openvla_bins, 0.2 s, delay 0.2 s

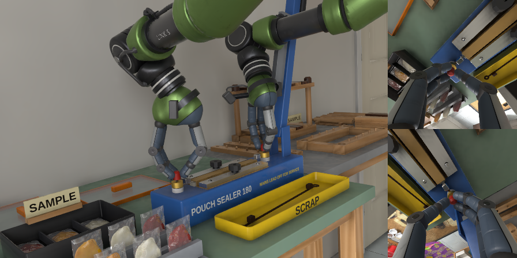R 158 31 905, 10 96 25, -23 -22 95, 5, tips 0 -13 145, 12 10 146, -12 9 147. L -29 75 743, 0 98 17, 99 2 -14, 5, tips 0 12 145, 12 -10 147, -12 -11 146. Base. Camera 292, -9 -98 -17

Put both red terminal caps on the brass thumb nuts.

128 128 128 128 128 128 14 128 125 128 128 131 128 128 131 128 128 128 128 128 128 128 15 128 131 128 128 125 128 128 125 128 128 128 128
